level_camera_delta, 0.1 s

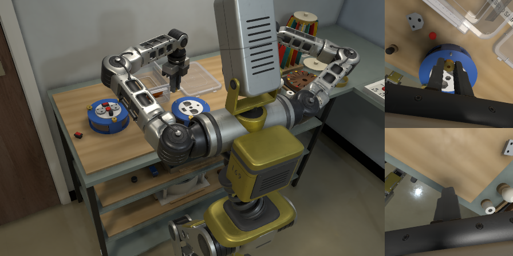R 330 721 1150, 0 100 0, 21 0 98, 0. L -16 744 1071, 0 100 0, 60 0 80, 17. Base. Camera 1705, 5 66 75, 100 -7 0

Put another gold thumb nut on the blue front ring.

R499500500 L507519503500498499483 B500500500
